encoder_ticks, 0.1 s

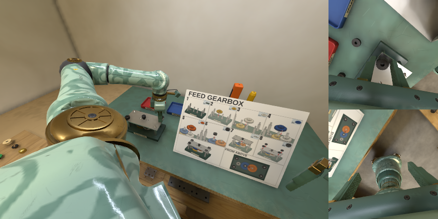R joints 123 18 -96 107 -101 102 -126, 411 -26 249, 0 0 -100, 0 -100 0, 110. L joints 82 101 -84 118 114 -93 -162, 333 499 95, 0 1 -100, -47 -89 -1, 35. Torso joints 277. Base. Head 62 39. Camera 132 76 523, 37 69 -63, 88 -47 0
3449,2256,951,3262,904,3214,618,110,2978,3192,1088,3387,3350,992,201,35,277,0,0,2048,2753,2489

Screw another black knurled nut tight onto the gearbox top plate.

3448,2256,951,3262,904,3213,619,110,3000,3191,1069,3384,3351,987,528,35,278,0,0,2048,2753,2489
